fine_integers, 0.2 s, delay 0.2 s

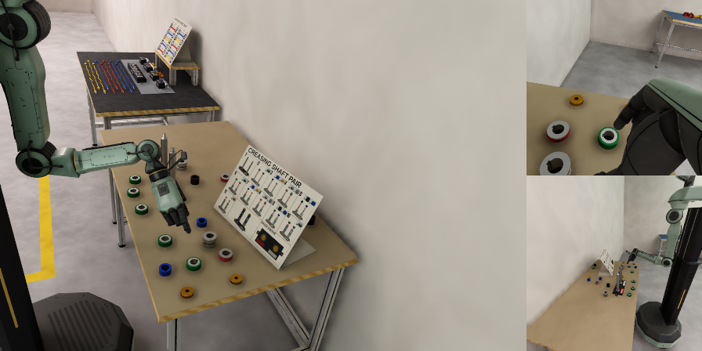R 408 -313 132, 39 -17 -90, -42 -91 -1, 46, tips 20 11 149, 19 100 150, 8 53 90, -13 48 80. Base. Camera -121 -1206 947, 59 62 -51, 77 -63 13
40776,-31252,13166,29133,-6467,6533,4596,1991,1146,14879,1914,10045,15009,774,5259,9000,-1345,4840,7991,0,0,0

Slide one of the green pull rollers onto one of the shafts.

37496,-35917,8341,25720,-11863,6999,4578,1983,1122,14879,1891,10034,15001,776,5263,9005,-1347,4839,8002,-1,0,0
